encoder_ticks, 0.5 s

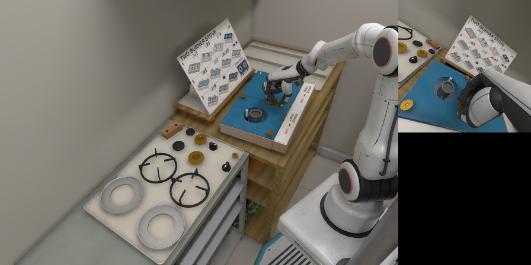R joints 33 6 121 39 40 -92, 548 -181 133, 1 1 -100, 98 19 1, 16, tips 21 47 176, 34 84 179, 9 84 177, -15 61 80, -31 60 72. Torso joints 494. Base. Camera -77 595 942, 60 -36 -71, -58 -81 -8
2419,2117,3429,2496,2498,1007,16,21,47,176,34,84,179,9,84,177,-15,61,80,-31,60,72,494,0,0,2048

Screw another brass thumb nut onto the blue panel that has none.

2511,2214,3316,2463,2578,915,1,22,60,173,33,76,176,9,79,176,-15,62,79,-31,60,72,494,0,0,2048
